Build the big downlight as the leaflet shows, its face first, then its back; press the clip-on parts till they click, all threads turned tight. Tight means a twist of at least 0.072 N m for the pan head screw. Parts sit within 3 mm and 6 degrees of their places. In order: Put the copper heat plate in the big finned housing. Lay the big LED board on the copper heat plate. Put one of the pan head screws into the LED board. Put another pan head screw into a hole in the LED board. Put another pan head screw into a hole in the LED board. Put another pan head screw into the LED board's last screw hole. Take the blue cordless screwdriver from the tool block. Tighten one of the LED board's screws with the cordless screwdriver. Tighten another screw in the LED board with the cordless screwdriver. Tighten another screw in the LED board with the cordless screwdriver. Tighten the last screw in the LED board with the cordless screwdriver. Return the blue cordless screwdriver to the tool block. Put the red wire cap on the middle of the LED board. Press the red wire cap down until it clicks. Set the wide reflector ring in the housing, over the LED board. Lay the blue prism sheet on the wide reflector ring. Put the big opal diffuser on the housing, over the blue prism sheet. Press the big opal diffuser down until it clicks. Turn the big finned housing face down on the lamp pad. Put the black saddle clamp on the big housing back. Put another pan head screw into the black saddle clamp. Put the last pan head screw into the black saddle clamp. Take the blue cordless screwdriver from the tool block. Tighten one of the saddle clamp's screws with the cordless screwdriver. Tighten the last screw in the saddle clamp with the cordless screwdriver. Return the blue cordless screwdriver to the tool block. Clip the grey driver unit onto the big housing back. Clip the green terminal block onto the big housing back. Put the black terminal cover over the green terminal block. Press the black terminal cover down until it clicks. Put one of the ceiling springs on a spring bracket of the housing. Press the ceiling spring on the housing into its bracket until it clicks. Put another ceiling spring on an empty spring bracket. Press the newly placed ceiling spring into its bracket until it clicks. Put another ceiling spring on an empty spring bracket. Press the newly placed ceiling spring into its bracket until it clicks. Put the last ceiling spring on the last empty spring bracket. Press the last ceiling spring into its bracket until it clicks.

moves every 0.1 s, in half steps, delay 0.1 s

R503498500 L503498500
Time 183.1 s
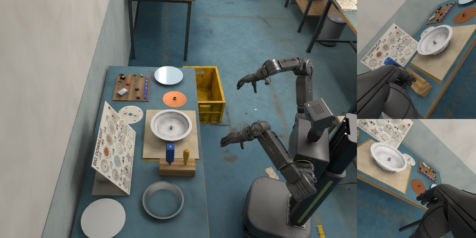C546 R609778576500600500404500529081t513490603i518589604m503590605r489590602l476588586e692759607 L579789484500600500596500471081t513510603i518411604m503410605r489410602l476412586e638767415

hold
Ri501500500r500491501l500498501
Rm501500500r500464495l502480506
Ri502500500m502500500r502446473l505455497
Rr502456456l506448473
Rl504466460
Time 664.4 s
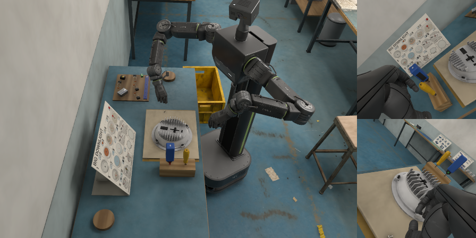C546 R492823591513599497528493404006t514526590i515553592m505536563r492534556l482533550e490750681 L556767495500600500599500511025t513487605i513435605m505464563r492466555l482467550e652739497

R501514504501548490500e500482508
R501516504501546490500e497480500
R501516504500546489500e497484497
R501516504499546490500e501498504
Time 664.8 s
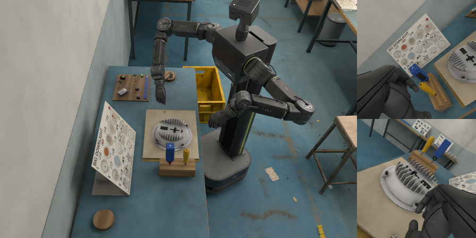C546 R492826592517598494500493400006t514526590i515553592m505536563r492534556l482533550e490747681 L556767495500600500599500511025t513487605i513435605m505464563r492466555l482467550e652739497

R504516504499546490500e510522518
R504518504497546489500
R503518506496546490500
R500518506496548490500
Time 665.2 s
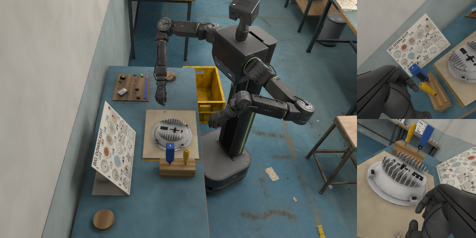C546 R493829592521597488474494404006t514526590i515553592m505536563r492534556l482533550e492752685 L556767495500600500599500511025t513487605i513435605m505464563r492466555l482467550e652739497

R500518506494548492500
R500520506494548492500
R501520504493548493500
R501520504493548493500
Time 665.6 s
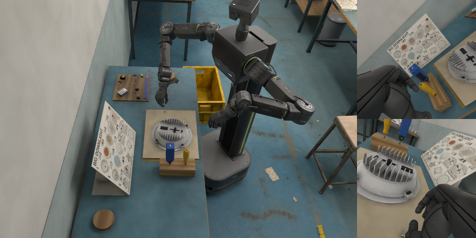C546 R493832592522595479448494415006t514526590i515553592m505536563r492534556l482533550e497762690 L556767495500600500599500511025t513487605i513435605m505464563r492466555l482467550e652739497

R500518506493548493500
R503518506491548492500
R503520506490546493500
R504520504490546493500
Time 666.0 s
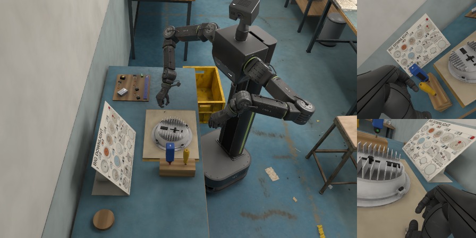C546 R493835592519593470426494433006t514526590i515553592m505536563r492534556l482533550e503771693 L556767495500600500599500511025t513487605i513435605m505464563r492466555l482467550e652739497

R503518503489546494500e525544500
R503518503489548494500
R504518504489548494500
R504518504490546496500
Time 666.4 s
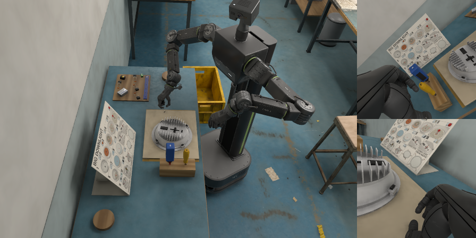C546 R493838592514591460411493455006t514526590i515553592m505536563r492534556l482533550e507778693 L556767495500600500599500511025t513487605i513435605m505464563r492466555l482467550e652739497

R503516506489546497500
R503516503489546497500
R504514504487548499500
R504514504487548499500e531544480
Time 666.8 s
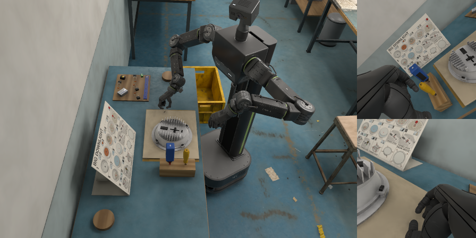C546 R493841593504587452402494481006t514526590i515553592m505536563r492534556l482533550e512786691 L556767495500600500599500511025t513487605i513435605m505464563r492466555l482467550e652739497

R504512504487546501500e531542477
R503512503487546501500e531542474
R503512503487546501500e534544472
R504510501487546501500
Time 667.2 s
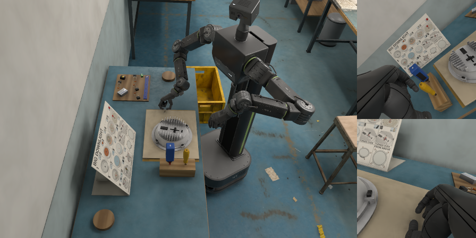C546 R493843593490584446401493509006t514526590i515553592m505536563r492534556l482533550e518793688 L556767495500600500599500511025t513487605i513435605m505464563r492466555l482467550e652739497

R504508501487546504500e552554467
R504508501489544506500e566558467
R503506503493532504500e555546476
R503502503496518501500
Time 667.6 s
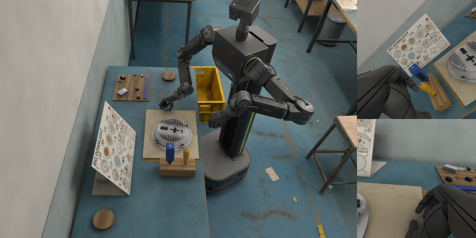C546 R493845593474579445406493535006t514526590i515553592m505536563r492534556l482533550e527802683 L556767495500600500599500511025t513487605i513435605m505464563r492466555l482467550e652739497

hold
hold
hold
hold
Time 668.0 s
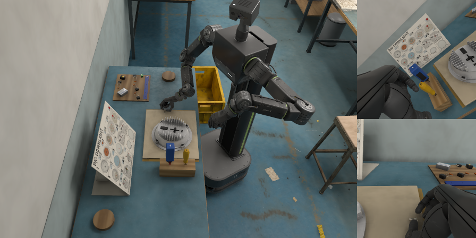C546 R493845593471579445408494539006t514526590i515553592m505536563r492534556l482533550e528803682 L556767495500600500599500511025t513487605i513435605m505464563r492466555l482467550e652739497

R501500501
R501502501
R499506501e513506499
R499508501e520510497
R500508503e523510497
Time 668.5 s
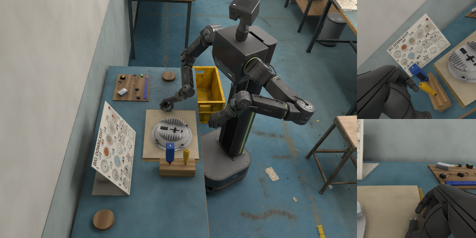C546 R492846593471579445408494539006t514526590i515553592m505536563r492534556l482533550e530804682 L556767495500600500599500511025t513487605i513435605m505464563r492466555l482467550e652739497

R500506503e521510499
R500506503e521510499
R501504501e520510497
R501504501e520510497
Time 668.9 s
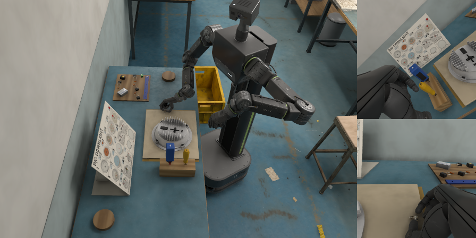C546 R492847593471579445408494539006t514526590i515553592m505536563r492534556l482533550e533805682 L556767495500600500599500511025t513487605i513435605m505464563r492466555l482467550e652739497

Re520508497
R501504501
R501504501e520508497
Re523510497
